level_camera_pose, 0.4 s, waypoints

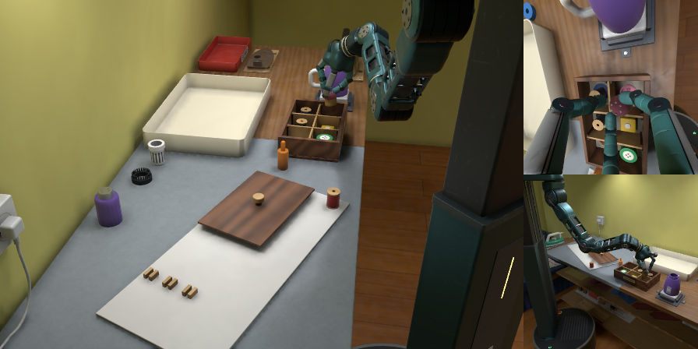R 192 696 1583, -23 94 25, 64 34 -69, 27, tips 0 -16 149, 21 12 152, -22 13 152. Base. Camera 1616, 0 53 85, 100 1 0
R548674646477594525564534431027t500500500i500500500m500500500 B500500500

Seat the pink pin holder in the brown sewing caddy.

R549676646478595524564532430012i488493495m511494495
